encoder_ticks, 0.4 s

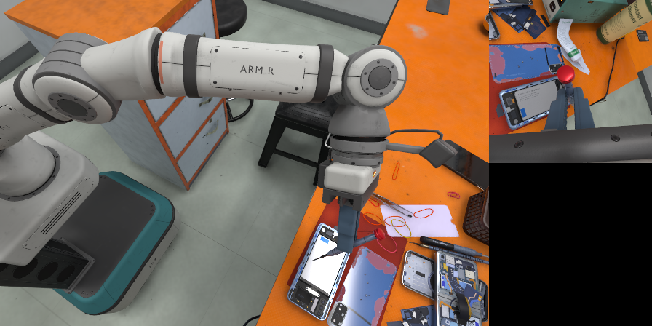R joints 66 58 34 -47 86 34, 213 -745 138, -64 -35 -68, -76 26 59, 8. Torso joints 275. Camera 78 -651 516, 41 23 -88, 48 -88 -1
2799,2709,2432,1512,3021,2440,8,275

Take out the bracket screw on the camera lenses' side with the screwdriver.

2826,2699,2421,1498,3023,2793,0,275
